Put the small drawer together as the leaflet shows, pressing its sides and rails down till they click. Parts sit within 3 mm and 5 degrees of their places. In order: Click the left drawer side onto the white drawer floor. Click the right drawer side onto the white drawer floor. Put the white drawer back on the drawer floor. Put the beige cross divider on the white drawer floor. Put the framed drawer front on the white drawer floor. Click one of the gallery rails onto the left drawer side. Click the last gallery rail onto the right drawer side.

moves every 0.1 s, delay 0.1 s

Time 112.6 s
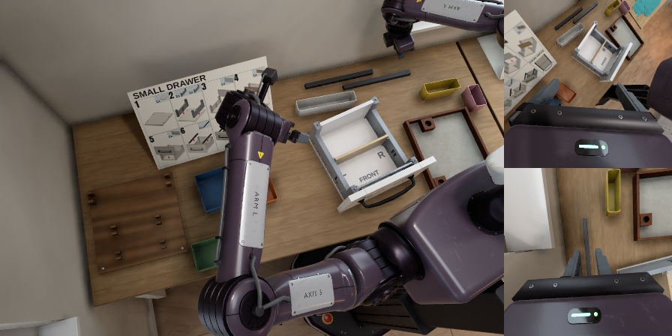C570 R622768446533594509525500403028e651676395 L520708349547584526577474442110e496653251

R502487496e496488496
R502494498
R501497499
R501498499
R501498499
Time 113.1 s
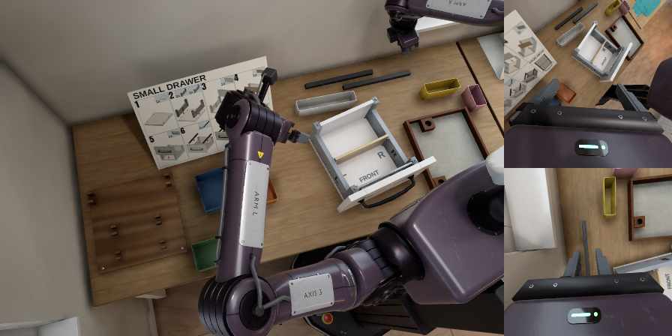C570 R622764445534594508524500403028e651672394 L520708350547584526577474442110e496653251

hold
hold
hold
R500505499
R500512499
R499523500
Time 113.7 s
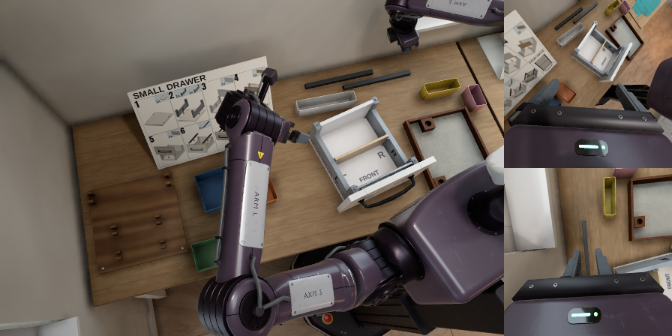C570 R622766445534594508524500403028e650673394 L520708350547584526577474442110e496653251

R497533501
R496542502
R496547502
R495549501
R495548501
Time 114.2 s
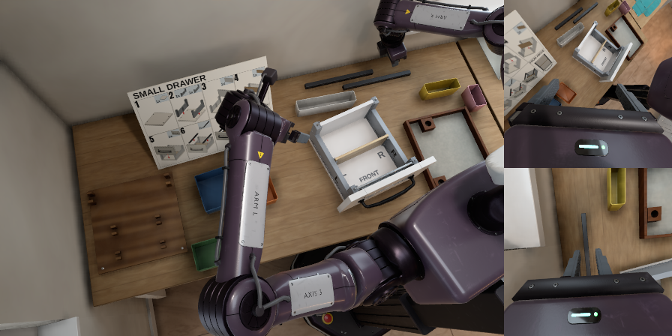C570 R620787446534594508524499403028e643688397 L520708350547584526577474442110e496653251

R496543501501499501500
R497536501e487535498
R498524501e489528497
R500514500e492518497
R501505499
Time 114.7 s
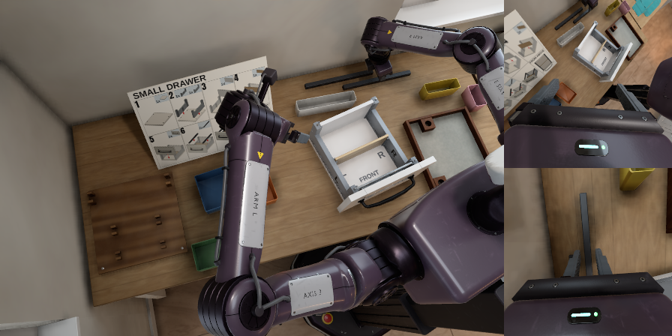C570 R617807447533594509525500403028e637702395 L520708350547584526577474442110e496653251

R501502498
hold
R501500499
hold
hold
